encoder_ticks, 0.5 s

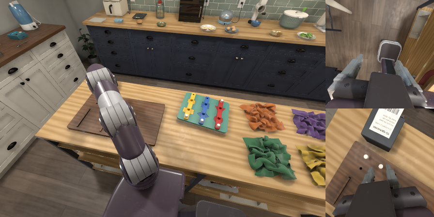R joints 47 48 20 55 0 32 0, 481 -645 116, 29 -32 -90, -73 -68 0, 36. L joints 10 -2 18 128 0 36 -10, 317 231 186, 0 0 -100, 0 -100 0, 94. Torso joints 722. Base. Head -78 51. Camera -43 -76 752, 13 -61 -78, -98 -21 0
2586,2596,2277,2671,2043,2408,2050,36,2158,2027,2249,3503,2050,2461,1937,94,722,0,0,2048,1160,2632

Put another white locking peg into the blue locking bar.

2540,2814,2156,2460,2055,2492,2028,36,2158,2026,2249,3505,2049,2461,1936,94,723,0,0,2048,1160,2632
